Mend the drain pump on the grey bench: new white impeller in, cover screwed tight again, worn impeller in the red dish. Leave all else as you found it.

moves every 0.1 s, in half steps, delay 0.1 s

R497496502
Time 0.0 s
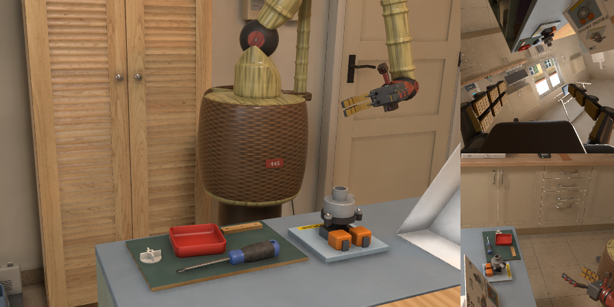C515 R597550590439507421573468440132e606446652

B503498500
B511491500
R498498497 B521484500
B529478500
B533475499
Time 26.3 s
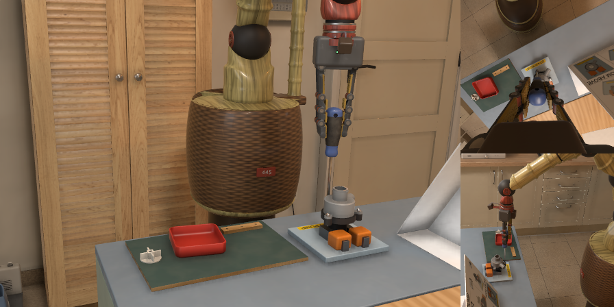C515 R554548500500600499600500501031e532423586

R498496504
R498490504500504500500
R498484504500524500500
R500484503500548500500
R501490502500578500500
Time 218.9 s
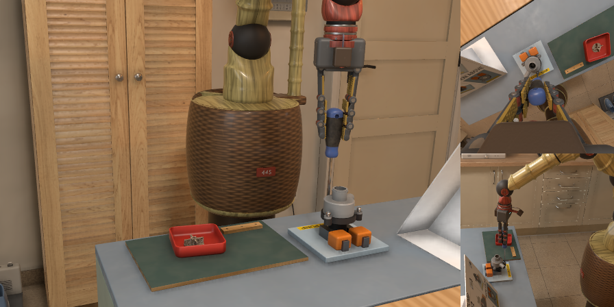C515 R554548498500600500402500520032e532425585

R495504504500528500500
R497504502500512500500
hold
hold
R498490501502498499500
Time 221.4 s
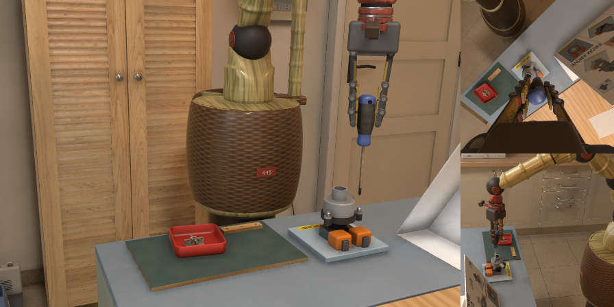C515 R569541490500600500599500487032e538428581

R499502498500470500500
R500498500500486500500
R498496501
hold
hold
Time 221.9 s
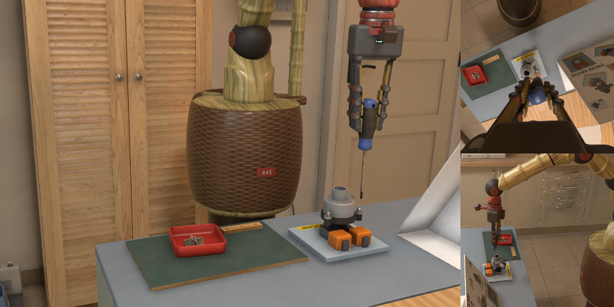C515 R569542490499600500600501507032e538428581

hold
R497496500500498500500
Re505496486
R497496502
hold
hold
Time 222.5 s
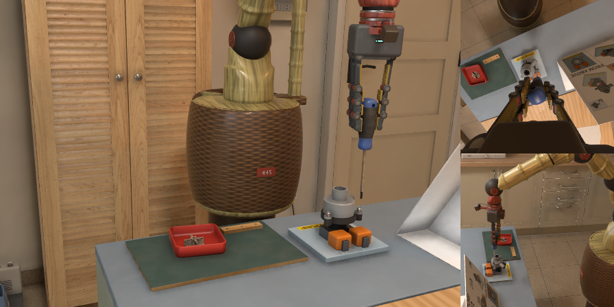C515 R569542490499600500600501508032e539428580

hold
hold
R498510501
R498524501
R497522502501500502500
R497510502
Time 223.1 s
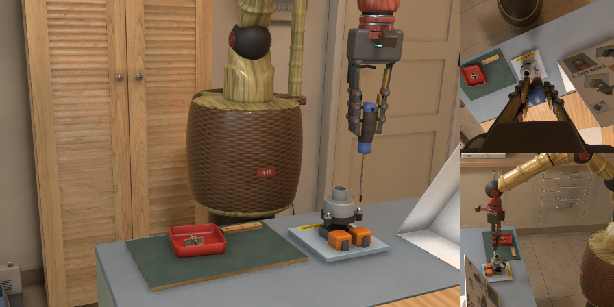C515 R569546490499600501600501508032e539429579

R497506502
R497506502499502498500
R497504502499506498500
R498506501500516500500
R500506500500542500500
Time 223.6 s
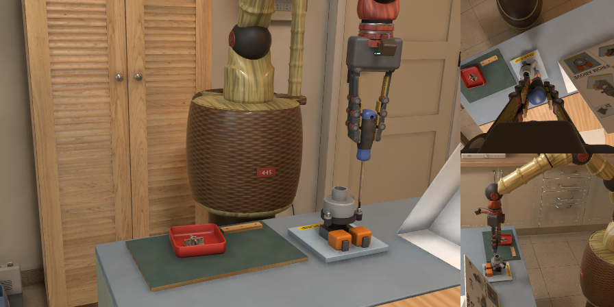C515 R569547490499600501600501504032e539430578

R500506500500568500500
R501504502500582500500
R500504503500584500500
R498504501499584498500
R498504501499584498500
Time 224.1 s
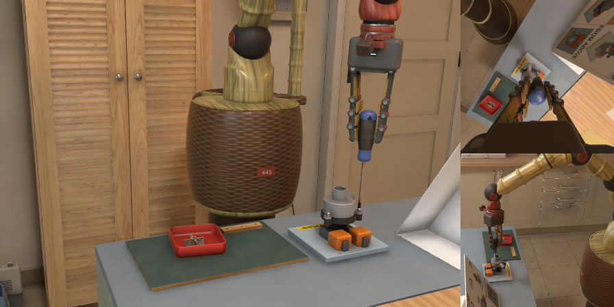C515 R569548490499600501581501442032e540430577

R499504498500584500500
R499504498500584500500
R497504500499584498500
R497504500499584498500
R497504500499588498500
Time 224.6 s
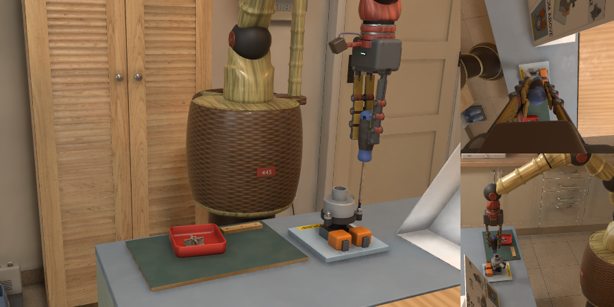C515 R569548489500600501516501401032e539431577

R497504500499594498500
R497504500499600498500
R496504501500606500500
R496504501500610500500
R494504502500610500500
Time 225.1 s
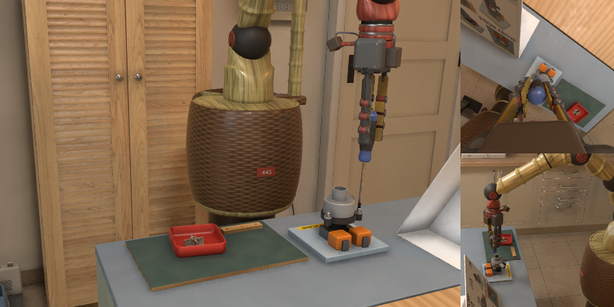C515 R569548488501600501431501428032e539431577

R494504502500608500500
R494504502500610500500
R495504504500610500500
R494504505500610500500
R495504507499610498500
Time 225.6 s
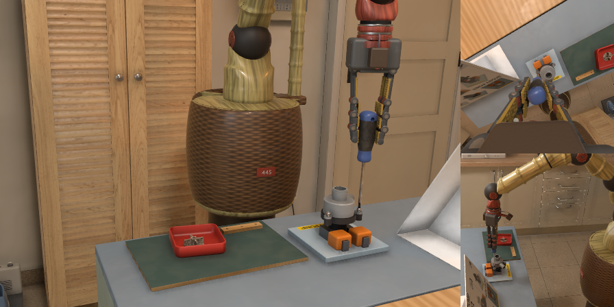C515 R568548488500600500402500522032e539430577

R495504507499608498500
R497504505500608500500
R498504504500610500500
R498504504500610500500
R499504506500610500500
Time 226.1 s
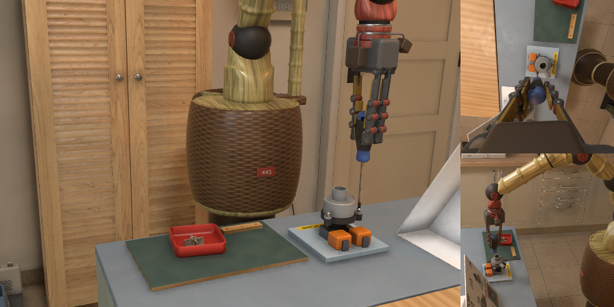C515 R568548489499600499468500595032e539430578

R499504506497610500500
R499504506497610500500
R498504504499608498500
R500504503500604500500
R500504503500578500500
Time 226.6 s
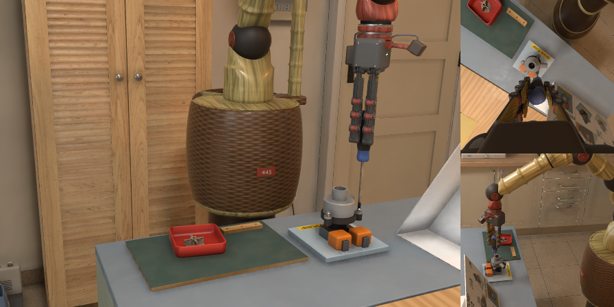C515 R568548490499600500563501577032e539430578

R500504503498548501500
R498504504497524500500
Re503500488
hold
hold
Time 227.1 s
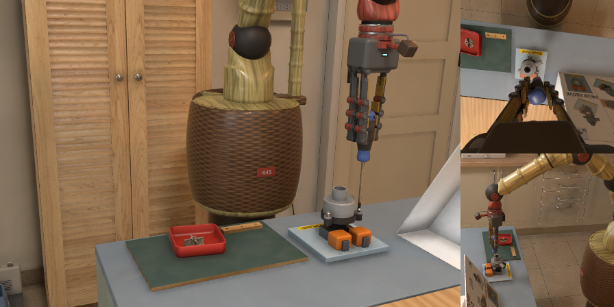C515 R568548490499600500585501553032e539430578

R496496501
R496490501500496500500
R496484501500476500500
R496484501499452498500
R497490502499422498500
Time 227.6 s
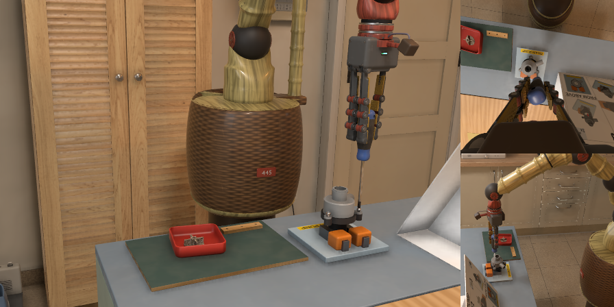C515 R568547489499600500580501560032e539429578

R496494501500396500500
R496496498500384500500
R498496497500384500500
R498496497500384500500
R498496497500384497500
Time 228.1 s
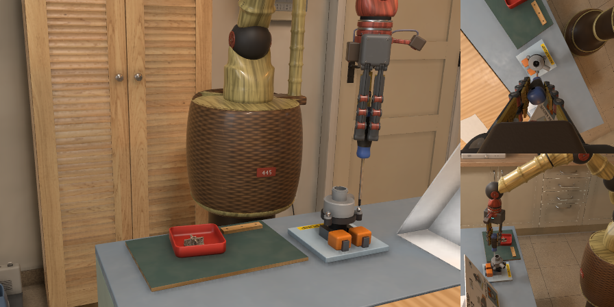C515 R568546489499600499489501599032e539429579

R497496500500382497500
R497496500500382500500
R500496500500384500500
R502498499500384500500
R500498500499382498500
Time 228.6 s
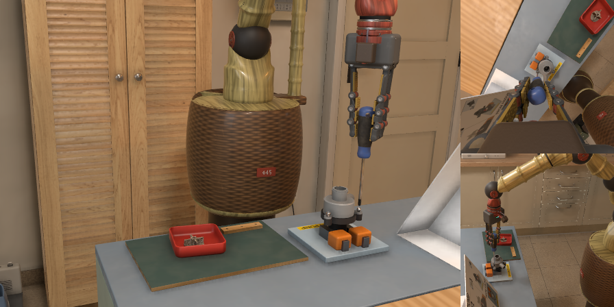C515 R568546488500600500406501535032e539429578

R501496502499382498500
R500494503500384500500
R500496503500384500500
R501498504500382500500
R501496504499382498500
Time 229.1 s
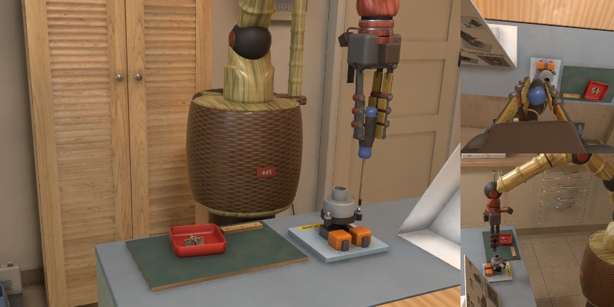C515 R569546488501600500427501432032e539430578

R500494503499382498500
R498496504500382500500
R499498506500384500500
R498500504499388498500
R497500505499406498500
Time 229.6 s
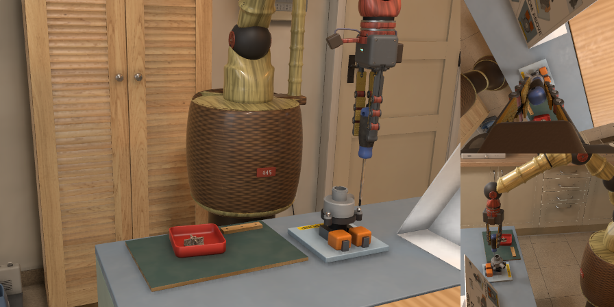C515 R570546489500600501528501404032e539430578

R495502504500432500500
R497502502500464500500
R498506501
R498506501500512500500
R498506501500528500500
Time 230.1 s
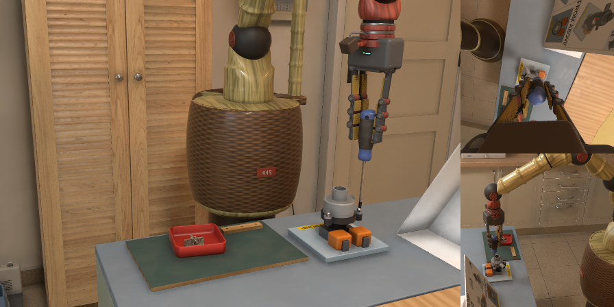C515 R569548489500600501566501424032e539430578

R498504501499544498500
R498504501499558498500
R497504500499582498500
R499504498499606498500
R498504497499616498500
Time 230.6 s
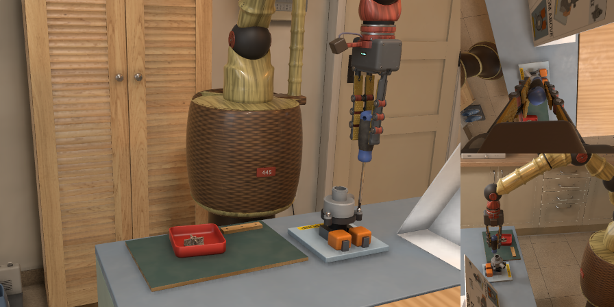C515 R569548489500600501513501401032e540431577

R496504498499618498500
R494504499499618498500
R494504502500618500500
R494504502500618500500
R494504502500618500500
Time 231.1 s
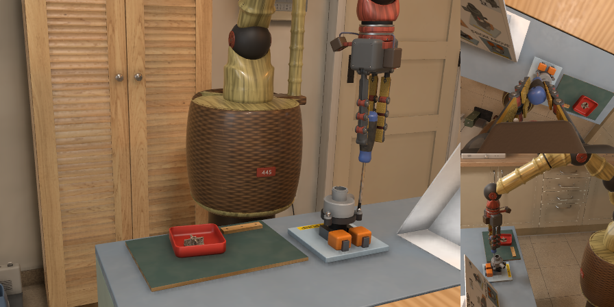C515 R569548488501600500418501443032e539431577

R495504504500618500500
R494504505500618500500
R494504505499618498500
R495502507499618498500
R497504505499618498500
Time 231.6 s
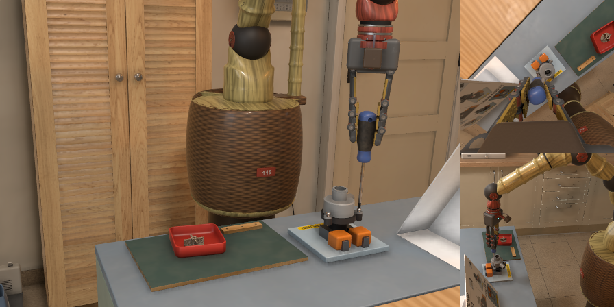C515 R568548488500600499412500547032e539430578

R498504504499618498500
R498504504499618498500
R499504506499618498500
R499504506499618498500
R499504506497618500500
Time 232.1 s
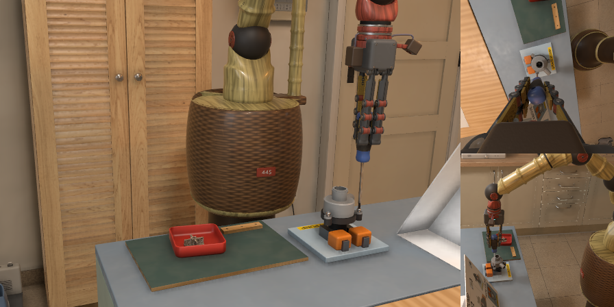C515 R568548489499600500501500600032e539430578

R501504504497618500500
R500504503497612500500
R500504503499584498500
R497504502500552500500
R497504502500526500500
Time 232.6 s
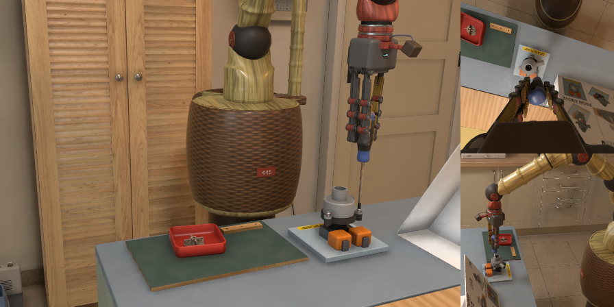C515 R568548490499600500581501559032e539430578

Re504498489
hold
hold
R497496502
R495488504500498500500
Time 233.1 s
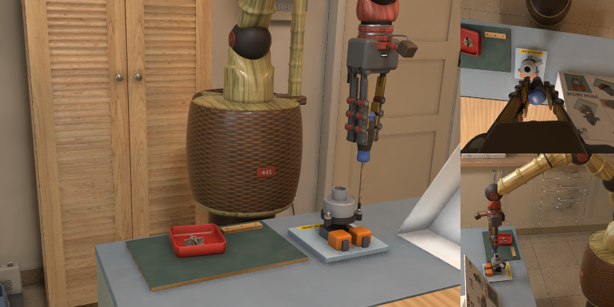C515 R568548490499600501584500554032e539430578

R495484504499478498500
R497484502499452498500
R496490501500420500500
R496496498500396500500
R496498498500386500500
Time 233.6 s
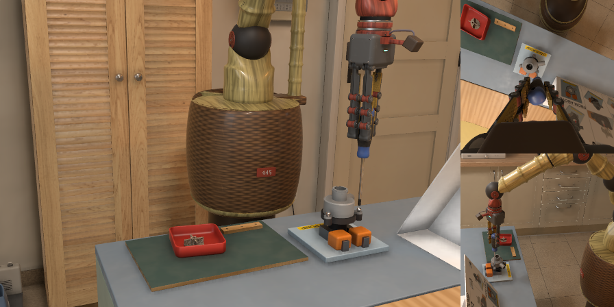C515 R568546490499600500552501586032e539429579

R496496498499384498500
R497496500499384498500
R497496500500382500500
R499496498500382500500
R500496497500384500500
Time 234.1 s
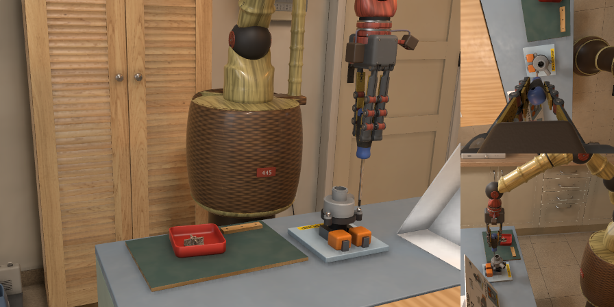C515 R568546489500600499447500585032e539429578

R499496498500384500500
R500496500502382499500
R501496502500382497500
R500498503499384498500
R500496503499384498500
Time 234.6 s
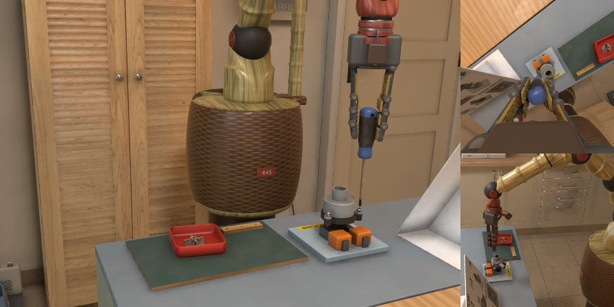C515 R569546488501600500400501491032e539429578

R500496503500382500500
R500496503500382500500
R501496504500382500500
R501496504499382498500
R498496504499384498500
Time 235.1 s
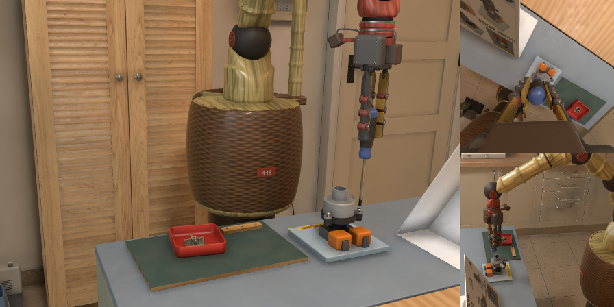C515 R569546489500600501464501407032e539430578

R498496504499384498500
R498498504499386498500
R498500504500406500500
R497502505500432500500
R497504502500464500500
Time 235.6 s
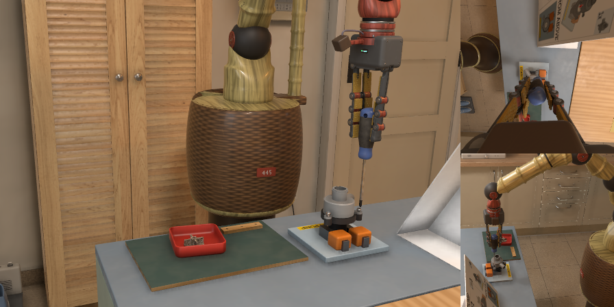C515 R570547489500600501558501418032e539430578

R497504502
R497504502500512500500
R498504501499528498500
R498504501499544498500
R499504498500558500500
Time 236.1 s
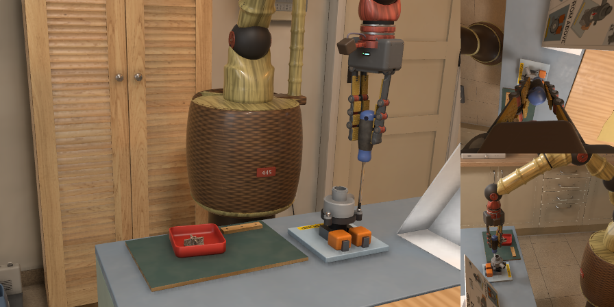C515 R569548489499600501554501416032e540430577

R499504498500582500500
R499504498499606498500
R496504498499616498500
R494504499499618498500
R494504499499618498500
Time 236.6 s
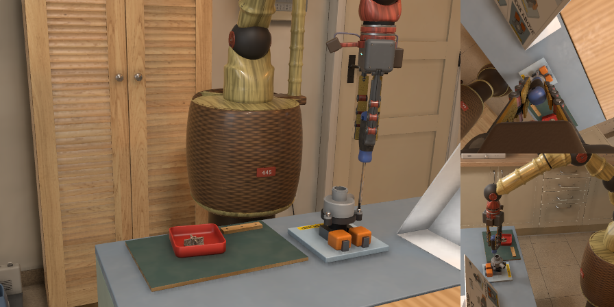C515 R569548488500600501470501405032e539431577

R496504501500616500500
R496504501500616500500
R494504502500618500500
R492502503499618498500
R494502505499618498500
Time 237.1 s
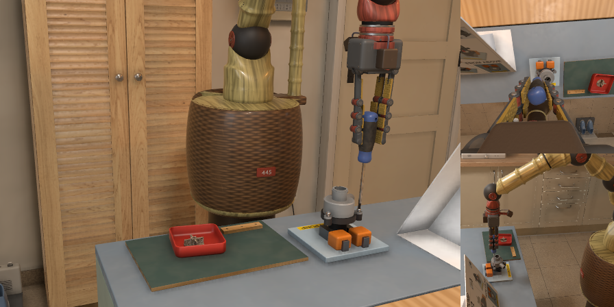C515 R569548488500600500401500483032e539431577

R495504504500618500500
R495504504500618500500
R497502505499618498500
R497502505499618498500
R498504507499618498500
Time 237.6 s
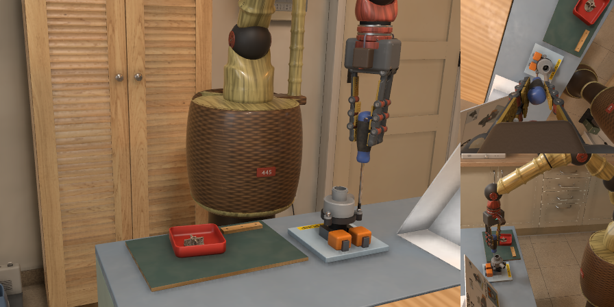C515 R568548489499600500440500580032e539430577

R499504506499618498500
R499504506499616498500
R501504504500616500500
R501504504498618501500
R501504504498612501500
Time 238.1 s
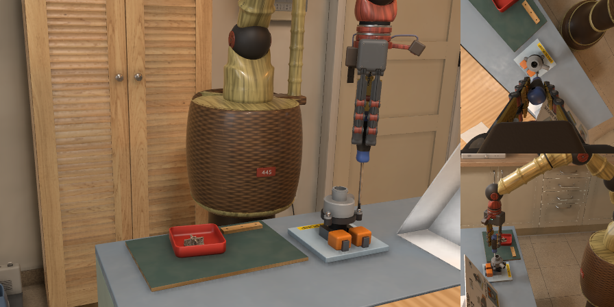C515 R568548489499600500544500590032e539430578

R498504504497584500500
R497502502499552498500
R497502502499526498500
Re505502486
hold
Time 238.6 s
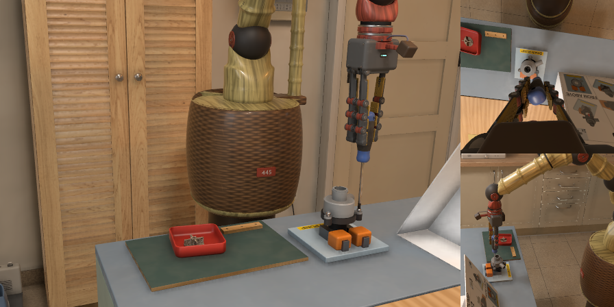C515 R568548490499600500584500554032e539430578

hold
R497496502
R497490502500498500500
R496484501500478500500
R496484501500452500500
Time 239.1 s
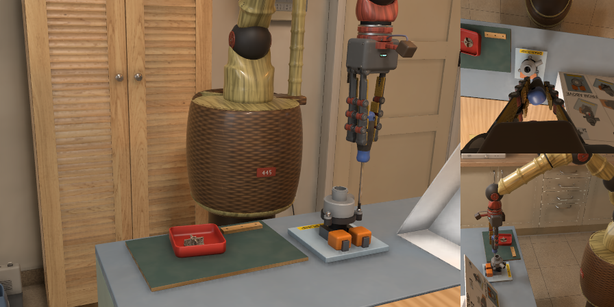C515 R568548490499600500583501556032e539429578

R496490501499420498500
R496496501499396498500
R496496498500386500500
R496496498500382500500
R498496497500382500500
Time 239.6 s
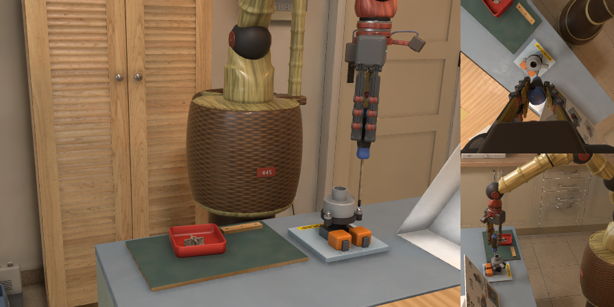C515 R568546489499600499522501598032e539429579

R499496498500384500500
R499496498500384497500
R499496498500382497500
R497496500500382500500
R500496500498384501500
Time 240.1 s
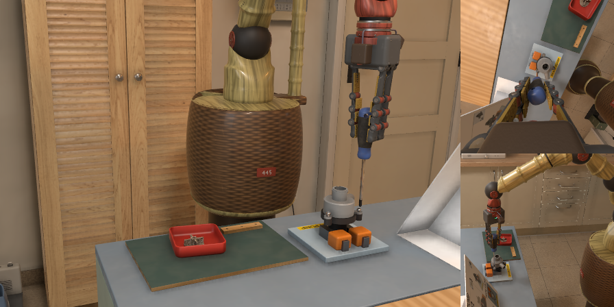C515 R568546488501600500422501563032e538429578

R501498502500384500500
R501496502500382500500
R501496502499382498500
R501496502499382498500
R500496503500384500500
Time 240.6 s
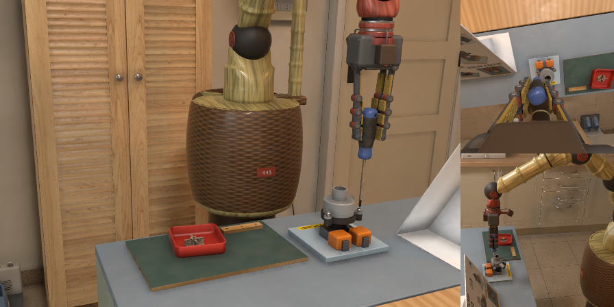C515 R569546488501600500414500449032e539430578

R501496504500384500500
R499496506500382500500
R499496506500382500500
R497496505500382500500
R497498505499386498500
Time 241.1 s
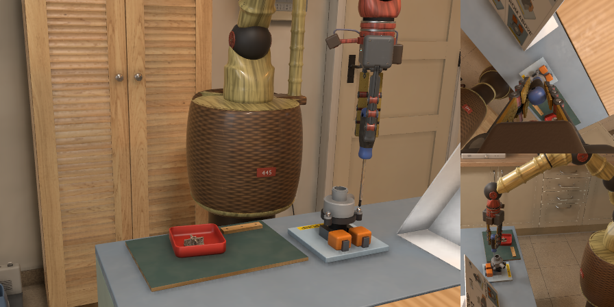C515 R570546489500600501507501400032e539430578

R498500504500408497500
R497502502500434500500
R497506502500464500500
R497506502
R497504502500512500500
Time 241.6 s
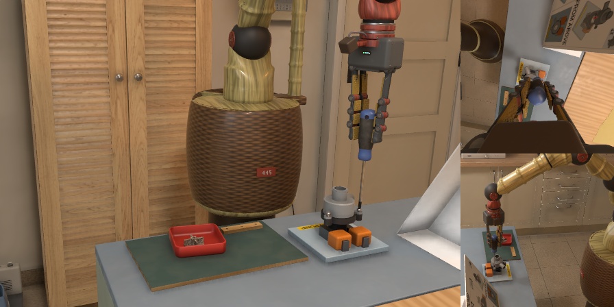C515 R569548489499600501565501424032e540430578

R498504501499528498500
R498504501500542500500
R497504500500558500500
R497504500500584500500
R497504500499606498500
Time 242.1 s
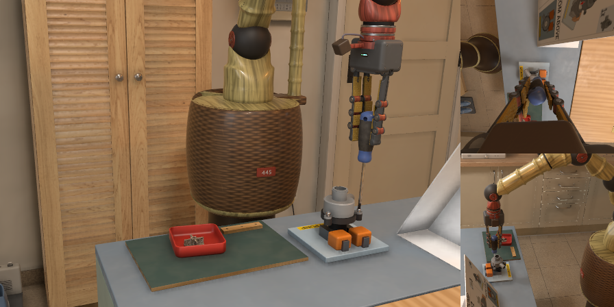C515 R570548489500600501540501408032e540431577

R497504500500616500500
R496504498500618500500
R494504499500618500500
R496504501499618498500
R494504502497616500500
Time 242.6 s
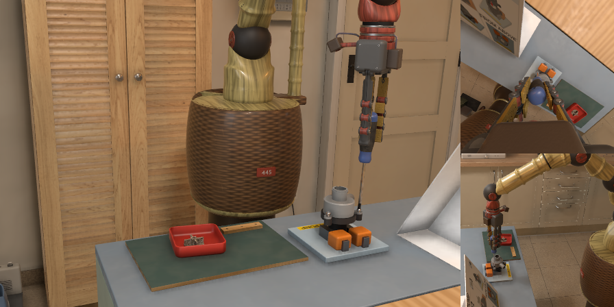C515 R569548488500600501432501427032e539431577

R494504502500616500500
R494504502500618500500
R495504504500618500500
R494504505499618498500
R495504507499618498500
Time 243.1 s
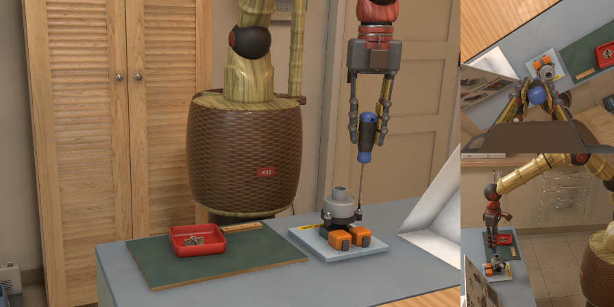C515 R568548488500600500404500526032e539431577

R497504505499618498500
R497504505500618500500
R498504504499618498500
R499504506499618498500
R499504506499618498500
